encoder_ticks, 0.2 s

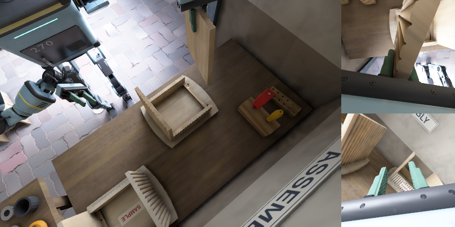R joints 74 27 -89 133 -35 -78 25, 446 14 249, 91 41 0, 24 -53 82, 44. L joints 152 59 -102 74 100 -104 1, 528 478 454, 20 0 -98, -23 -97 -5, 18. Torso joints 433. Base. Camera 881 197 880, -32 12 -94, 51 86 -6
2893,2355,1036,3558,1648,1165,2327,44,3773,2723,882,2892,3186,865,2056,18,433,0,0,2048

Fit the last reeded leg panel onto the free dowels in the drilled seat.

2893,2355,1036,3559,1647,1165,2327,44,3746,2749,861,2891,3176,877,2103,0,433,0,0,2048
